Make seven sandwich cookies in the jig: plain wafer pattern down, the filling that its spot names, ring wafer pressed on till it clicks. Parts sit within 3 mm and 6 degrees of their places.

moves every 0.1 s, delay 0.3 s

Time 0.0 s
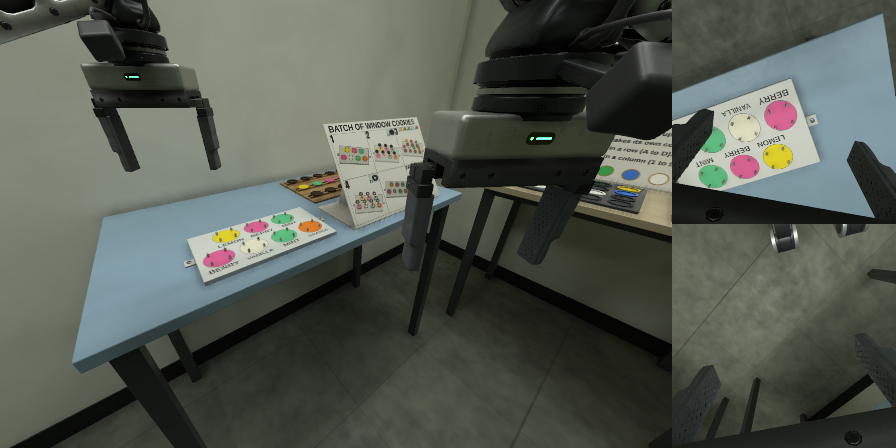C529 R533534296500600500400500492110e597512291 L439523339500600500400500492110e410500281 E495528

hold
R500498500 L500498500
R500494500e500494500 L500494500e500494500
R500489500e500489500 L500489500e499489500
R500484500e500484500 L500484500e499484500
R500480500e500480500 L500480500e500480500
R500475500e499477500 L500475500e502477500
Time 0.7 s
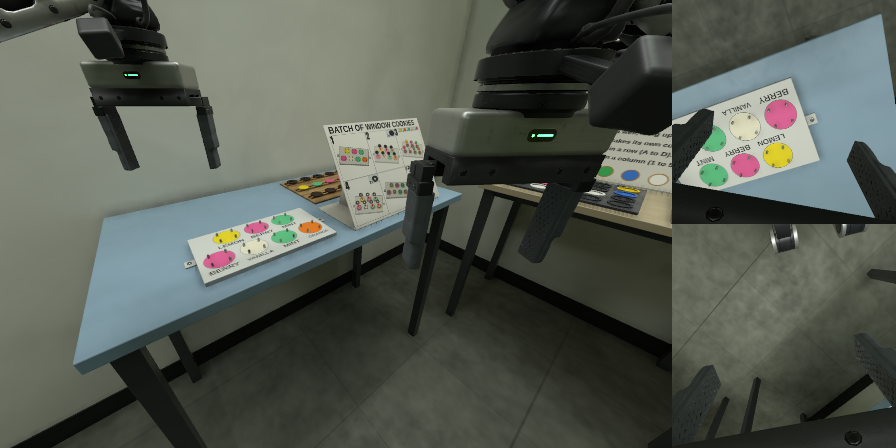C529 R533534296500600500400500492110e597513291 L439523339500600500400500492110e411501281 E495528

R500475500e499477500 L500474500e503477500
R500478500e499479500 L500478500e501479500
R500480500e500480500 L500480500e500480500
R500480500e500480500 L500480500e500480500
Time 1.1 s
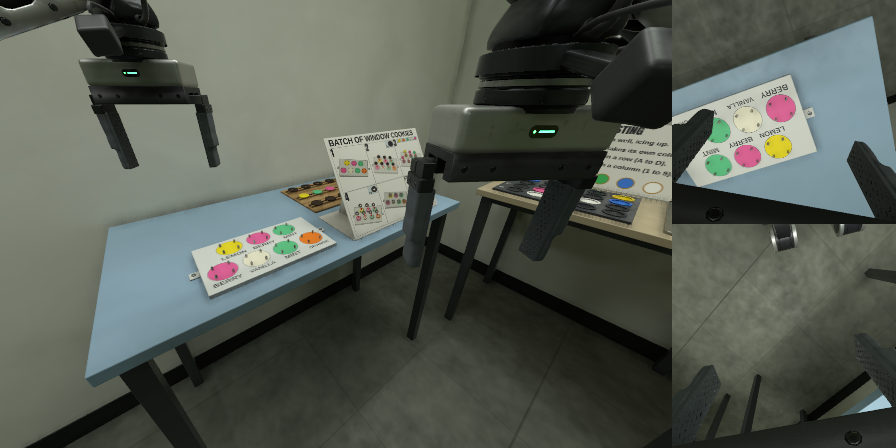C529 R534533296500600500400500492110e597513291 L439521339500600500400500492110e411501281 E495528

R500481500e500480500 L500481500e500480500
R500480500e500480500 L501480500e500480500
R500479500e500479500 L500479500e500479500
R500479500e500479500 L500479500e500479500
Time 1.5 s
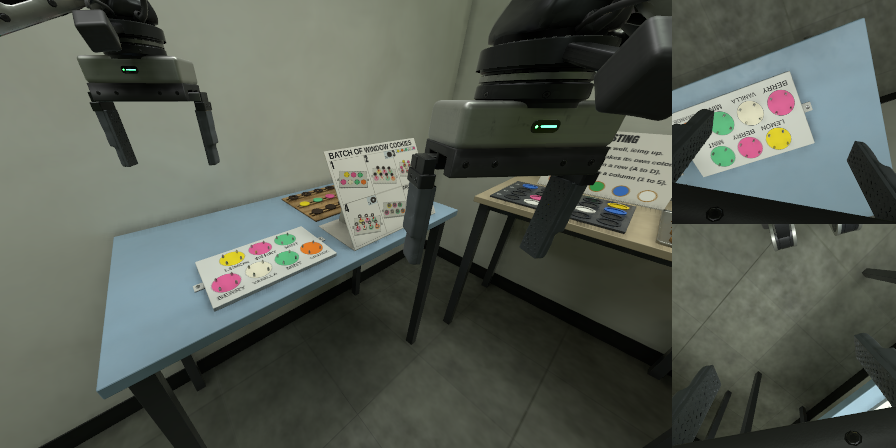C529 R534532296500600500400500492110e597513291 L439521339500600500400500492110e411500281 E495528

R500481500e500480500 L500481500e499480500
R500480500e500480500 L500480500e500480500
R500481500e500480500 L500481500e500480500
R500480500e500480500 L500480500e500480500
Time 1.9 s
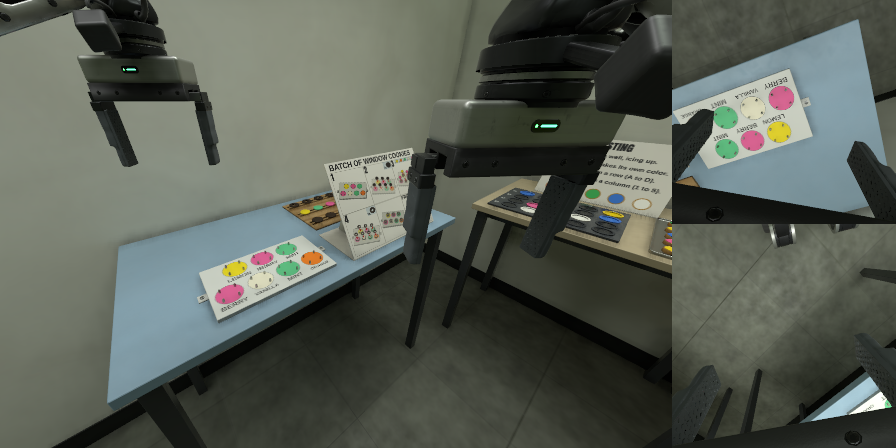C529 R534532296500600500400500492110e597512291 L439521339500600500400500492110e411500281 E495528

R500479500e500480500 L500479500e500480500
R500480500e500480500 L500480500e500480500
R500481500e500481500 L500481500e500480500
R500481500e500481500 L500481500e500481500
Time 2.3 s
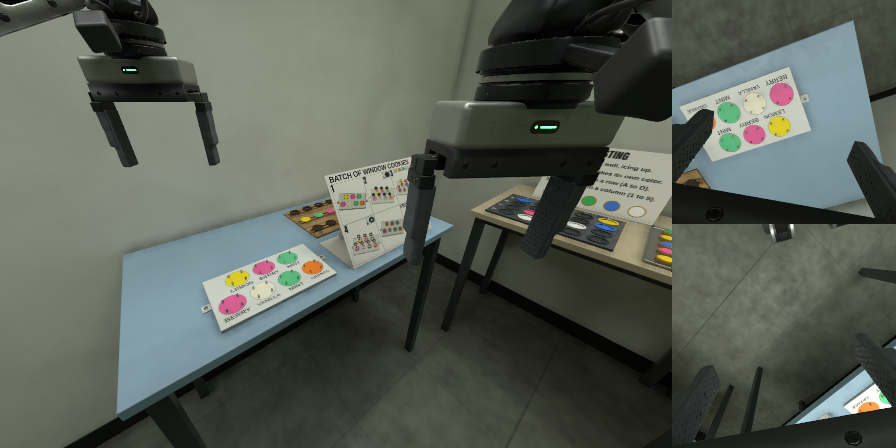C529 R534532296500600500400500492110e597513291 L439521339500600500400500492110e411500281 E495528

R500483500e501482500 L500483500e499482500
R500488500e502484500 L500488500e496484500
R500494500e502490500 L500493500e497490500
hold
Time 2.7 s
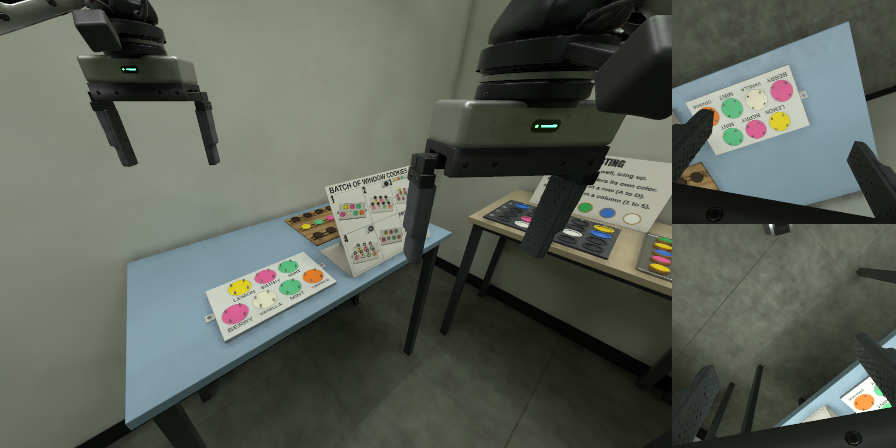C529 R534532296500600500400500492110e597512291 L439521339500600500400500492110e411500281 E495528

R500499500
hold
hold
L500500500
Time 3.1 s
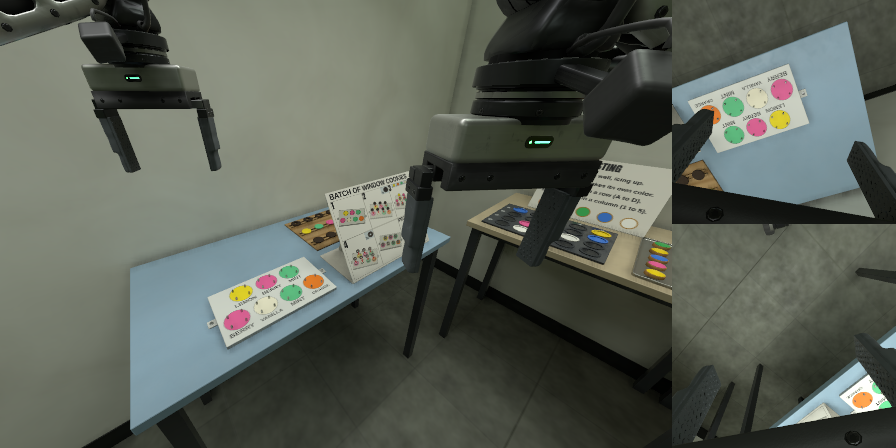C529 R534535296500600500400500492110e598512291 L439523339500600500400500492110e410500281 E495528

B500500497
B500500485
B500500468
R502500500 L502499500 B500500453
B500500442
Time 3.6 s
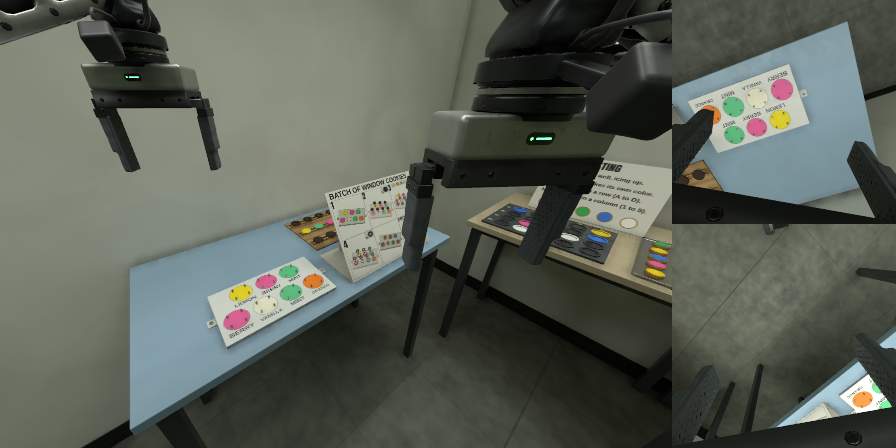C529 R533534296500600500400500492110e598512291 L439523339500600500400500492110e410500281 E495528

B500500436
L501500500 B500500435
B500500440
B500500449
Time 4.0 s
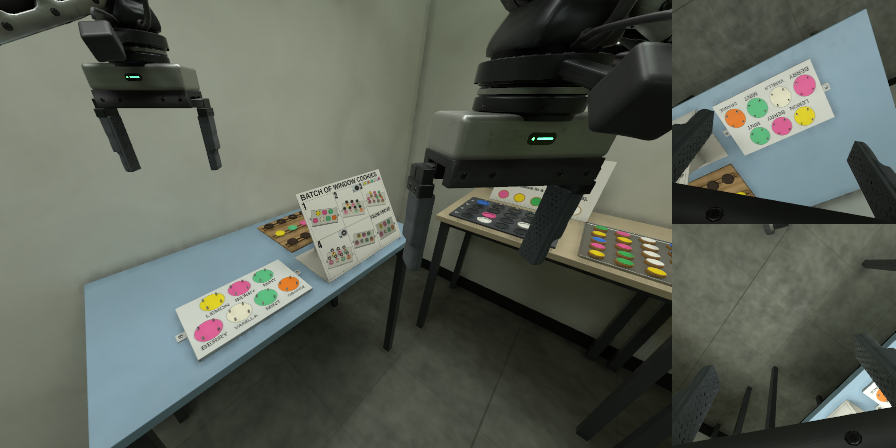C529 R534534296500600500400500492110e598512291 L440523339500600500400500492110e410500281 E495528

L499500500 B500500463
L498500500 B500500480
B502500495
R498500500 L498500499 B509500501
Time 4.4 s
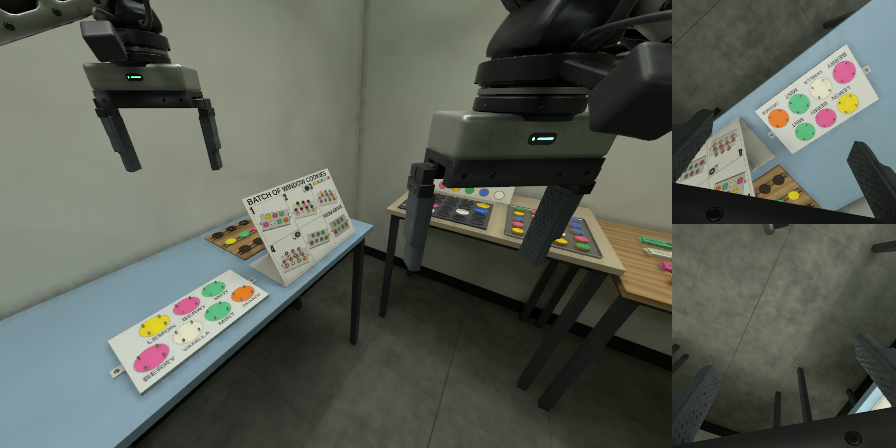C529 R534534296500600500400500492110e597512291 L440523339500600500400500492110e410500281 E495528

B518500501
B528500499
L500501503 B537500498
B545500498
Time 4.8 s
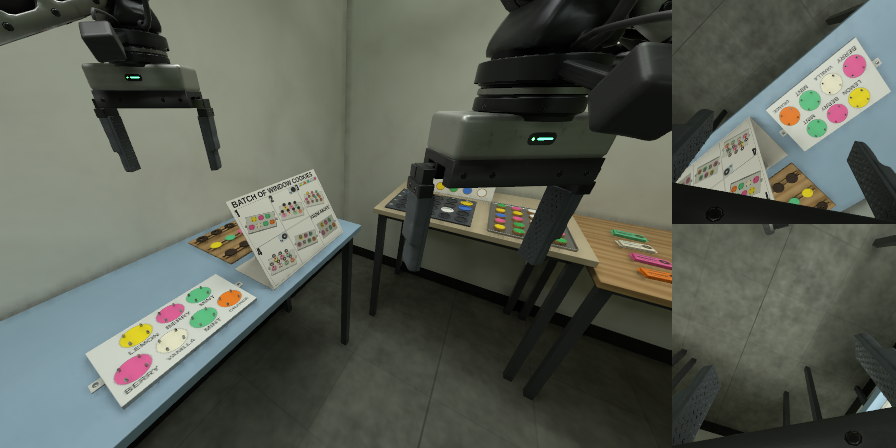C529 R534534296500600500400500492110e598512292 L439523339500600500400500492110e410500282 E495528

B552500498
B557500498
B562500498
B565500498
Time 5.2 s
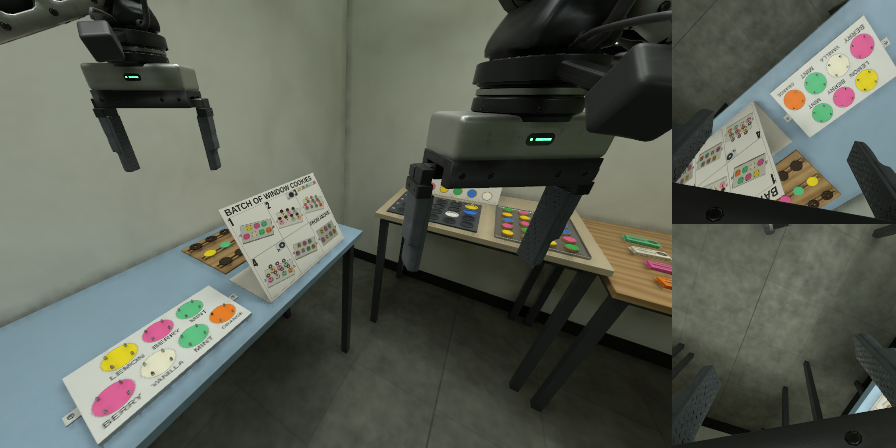C529 R533534296500600500400500492110e597512291 L439523339500600500400500492110e410500281 E495528

B567500498
B568500498
B567500498
B564500498
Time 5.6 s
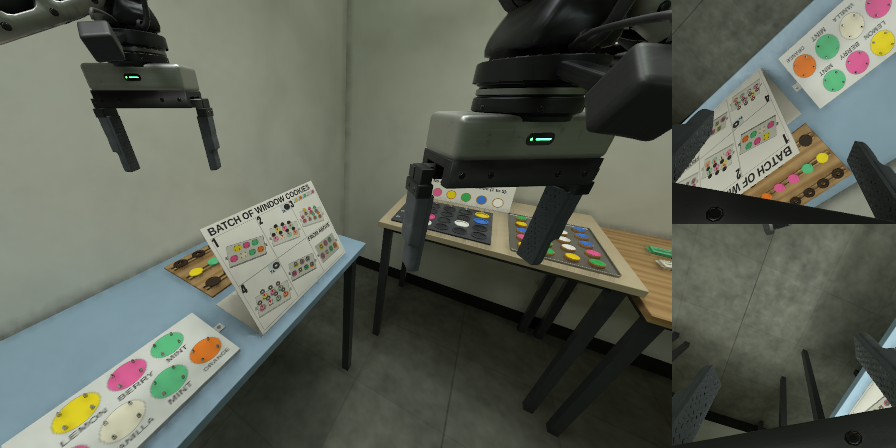C529 R533534296500600500400500492110e597512291 L439523339500600500400500492110e410500281 E495528

B561499498
B556499498
B550500498
B543500499
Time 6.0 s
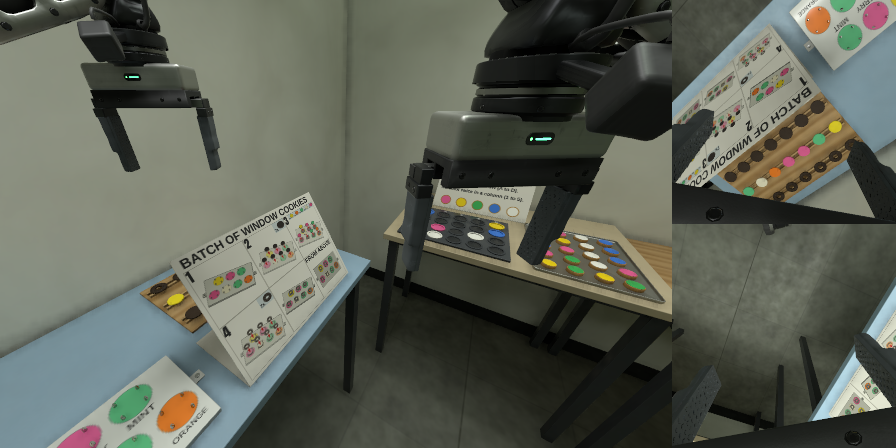C529 R533534296500600500400500492110e597512291 L439523339500600500400500492110e410500281 E495528

B535500499
B527500499
B517500499
B508500500
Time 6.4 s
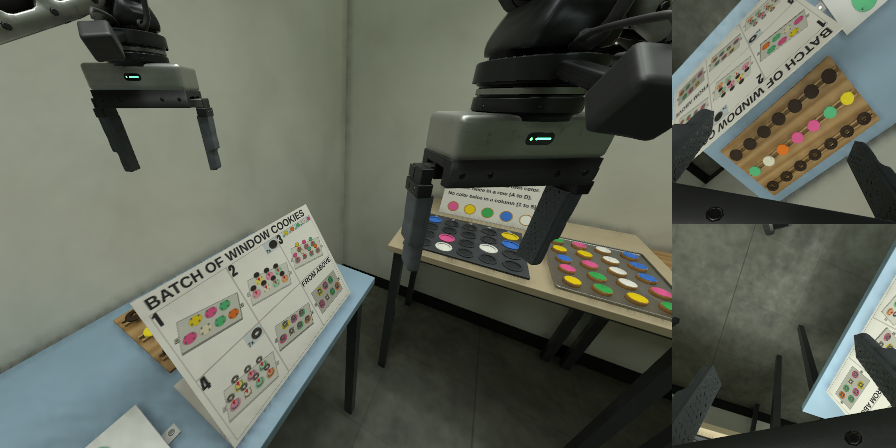C529 R533534296500600500400500492110e597512291 L439523339500600500400500492110e410500281 E495528

hold
hold
hold
hold
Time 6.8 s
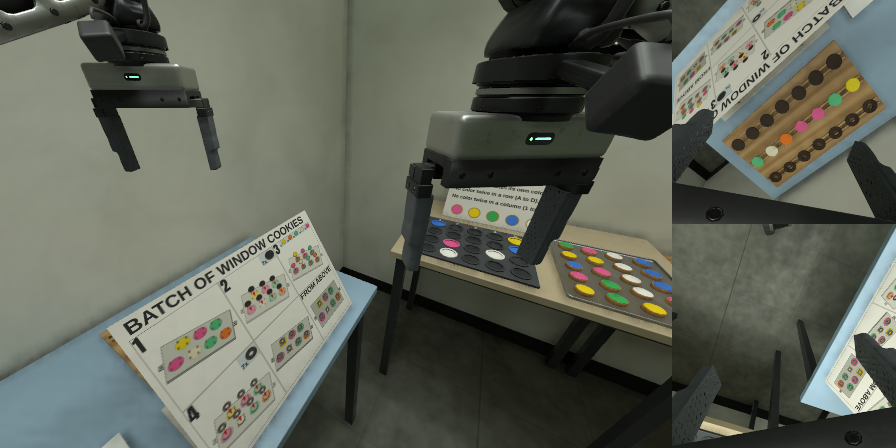C529 R533534296500600500400500492110e597512291 L439523339500600500400500492110e410500281 E495528

hold
E512504
E537513
E570525
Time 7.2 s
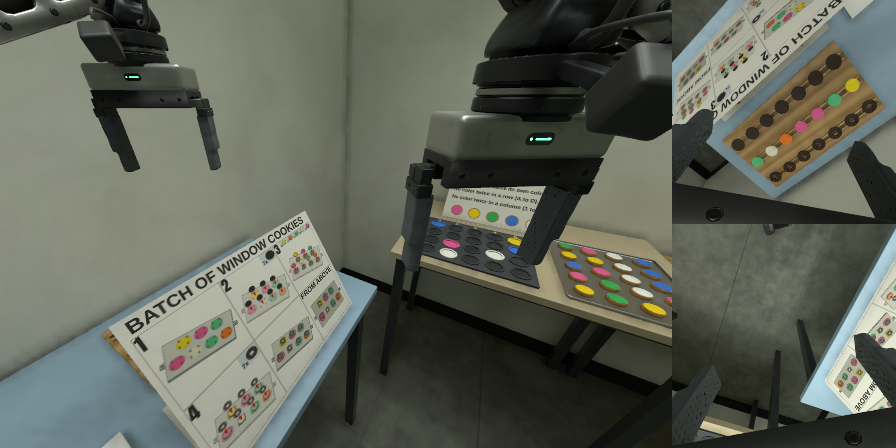C529 R533534296500600500400500492110e597512291 L439523339500600500400500492110e410500281 E495528

E602536
E626544
E639549
E638549
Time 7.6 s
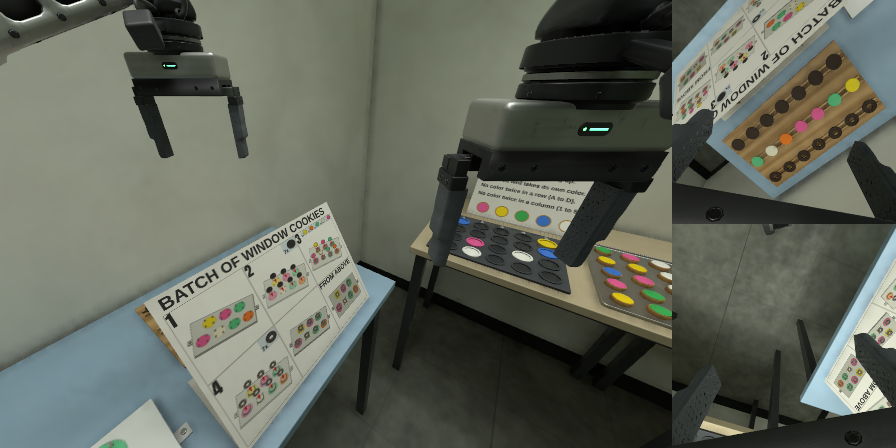C532 R542533292500600500400500505110e605511278 L454522346500600500400500505110e418499293 E503531

E625544
E601535
E567523
hold
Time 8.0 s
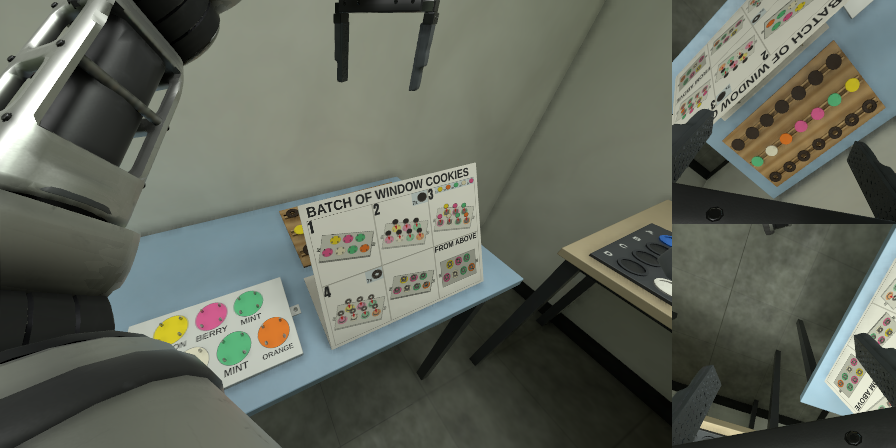C543 R570529261500600500419500559110e616507216 L526517354500600500419500558110e466495329 E536543

hold
hold
hold
hold
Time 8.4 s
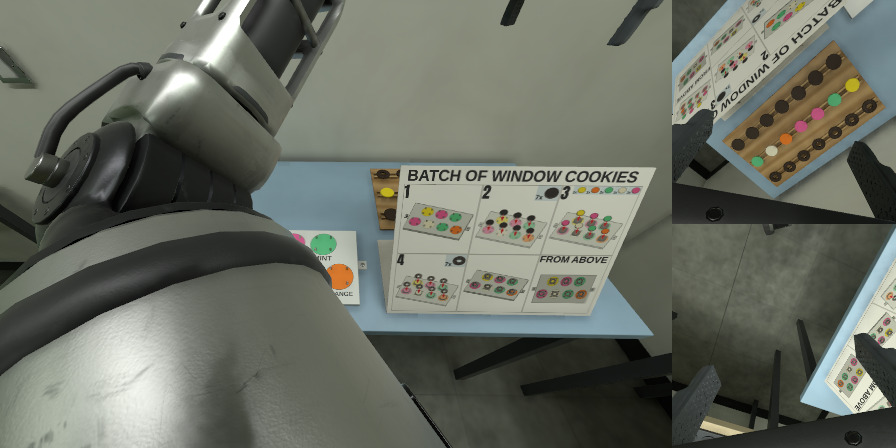C551 R577526236500600500445500583110e604504178 L568515339500600500444500583110e503492336 E556550

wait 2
L500501500
L501503502500497500500
L502507506499492500500
L503513509499487499500
L504518513498483499500
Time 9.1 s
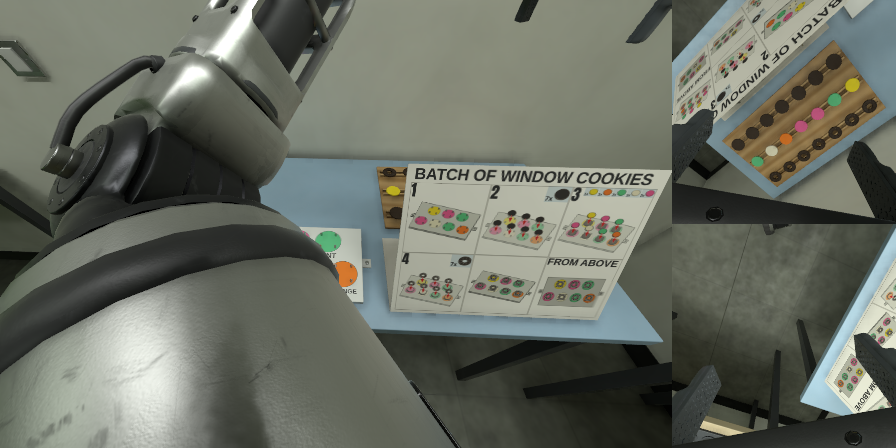C551 R577526235500600500446500584110e603504176 L570515338500600500446500584110e505492336 E557550

L504523516498478499500
L504528518498474500500
L503532521498470500500
L502536523498466500500e496522511
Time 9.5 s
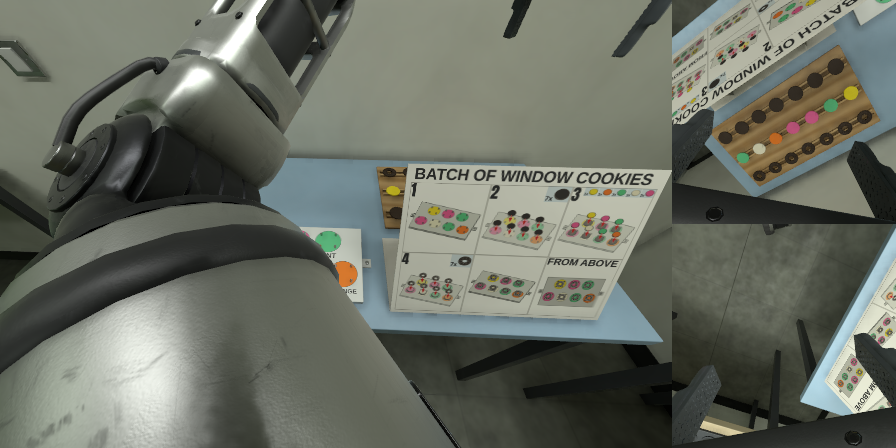C551 R577526235500600500446500584110e603504176 L571520342501600498431502573110e505495338 E557550

L501540525498464500500
L499543527498462500500
L496545527498459501500
L493548526498458502500
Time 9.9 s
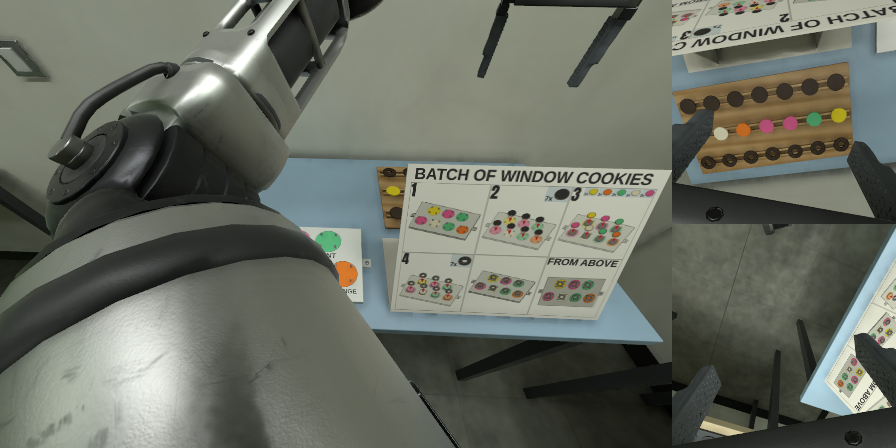C551 R577526235500600500446500584110e603504176 L572534351502600496406504535110e504502342 E557550

L491549527499459502500
L488548526499459502500e490525509
L486546524500460502500e489526508
L484545523501462502500e486521506
